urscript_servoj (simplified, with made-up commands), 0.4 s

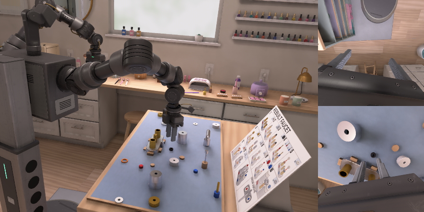R joints 30 122 -56 114 -59 17 -48, 203 -658 76, 0 1 -100, -59 -81 -1, 33. L joints 147 -10 -132 99 -28 48 -156, 456 -21 219, 0 0 -100, 0 100 0, 110. Torso joints 706. Base. Camera -749 -1034 619, 84 40 -36, 44 -89 6
right: servoj([0.5285, 2.1341, -0.9765, 1.9941, -1.0378, 0.2974, -0.8406])
right: rq_move(179)
left: servoj([2.5588, -0.1709, -2.3120, 1.7211, -0.4803, 0.8372, -2.7148])
left: rq_move(0)
set_torso([0.706])
set_base([0.000, 0.000, 0.0000])

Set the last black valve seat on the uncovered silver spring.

right: servoj([0.5419, 2.0905, -1.0579, 1.9689, -0.9928, 0.2392, -0.8082])
left: servoj([2.5596, -0.1704, -2.3119, 1.7225, -0.4805, 0.8366, -2.7145])
set_base([0.000, 0.000, -0.0002])
